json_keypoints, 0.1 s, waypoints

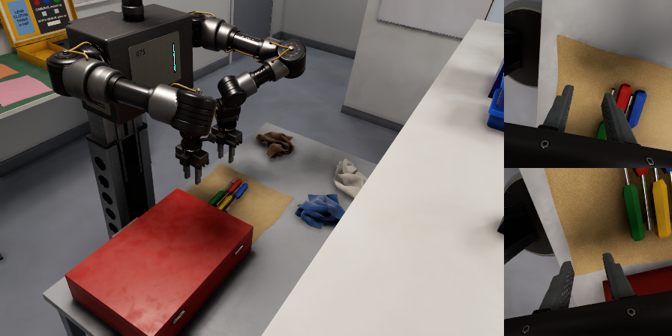R 295 -32 85, 0 0 -100, 100 -3 0, 38. L 315 137 88, 2 -3 -100, 100 -1 2, 37. Base. Camera 1002 -835 941, -40 69 -60, 83 55 7
{"right": {"points": [295.1, -31.5, 204.7, 265.6, -31.0, 84.8, 324.0, -32.7, 84.7]}, "left": {"points": [312.6, 139.8, 208.0, 343.6, 136.6, 88.6, 286.2, 137.1, 87.5]}, "base": [0.0, 0.0, 0.000]}

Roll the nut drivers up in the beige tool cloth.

{"right": {"points": [287.9, -31.6, 192.7, 258.4, -31.1, 72.8, 316.8, -32.6, 72.7]}, "left": {"points": [291.4, 128.6, 192.0, 320.3, 128.2, 72.1, 262.8, 129.2, 72.0]}, "base": [0.0, 0.0, -0.001]}
